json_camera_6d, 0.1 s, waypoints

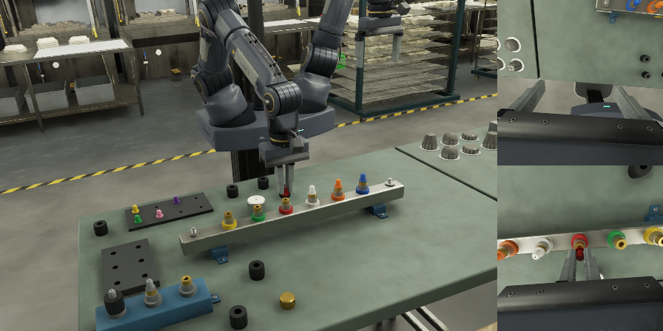R 89 54 1037, 6 91 42, -94 20 -29, 12. L 371 -303 1216, 7 91 41, -94 20 -29, 110. Base. Camera 1437, -7 -91 -41
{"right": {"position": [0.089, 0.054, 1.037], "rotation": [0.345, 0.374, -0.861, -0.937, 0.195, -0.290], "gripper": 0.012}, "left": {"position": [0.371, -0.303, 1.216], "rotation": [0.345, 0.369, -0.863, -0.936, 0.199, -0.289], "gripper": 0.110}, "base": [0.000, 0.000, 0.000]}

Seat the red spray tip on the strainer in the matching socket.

{"right": {"position": [0.090, 0.067, 1.043], "rotation": [0.345, 0.368, -0.863, -0.936, 0.199, -0.289], "gripper": 0.007}, "left": {"position": [0.371, -0.303, 1.216], "rotation": [0.345, 0.368, -0.863, -0.936, 0.199, -0.289], "gripper": 0.110}, "base": [0.000, 0.000, 0.000]}
